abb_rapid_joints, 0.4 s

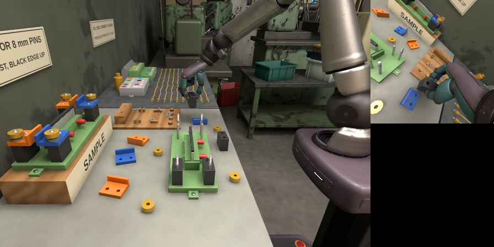R joints 48 25 -3 97 46 45 -86, 455 -316 113, 0 0 -100, 100 10 0, 21, tips 15 27 124, 24 63 126, 6 64 125, -10 40 58, -21 40 53. Torso joints 625. Base. Camera 502 531 408, -3 -90 -44, -100 2 1
MoveAbsJ [48.3,24.9,-2.7,97.4,46.5,45.3,-86.1], vmax, fine, tool0;
g_MoveTo 21.1;
Set_thumb [14.6,27.3,124.2];
Set_index [23.9,62.8,125.9];
Set_middle [6.4,64.0,124.7];
Set_ring [-9.5,40.1,58.3];
Set_little [-21.4,40.3,53.1];
Set_torso [624.7];
Set_base [0.0,0.0,0.0];

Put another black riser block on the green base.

MoveAbsJ [30.8,11.9,-2.0,106.0,36.4,35.3,-58.9], vmax, fine, tool0;
g_MoveTo 6.6;
Set_thumb [16.8,44.6,119.5];
Set_index [22.3,52.3,122.7];
Set_middle [5.4,57.0,122.7];
Set_ring [-10.5,41.3,56.1];
Set_little [-21.3,41.1,51.7];
Set_base [-0.1,0.0,0.0];
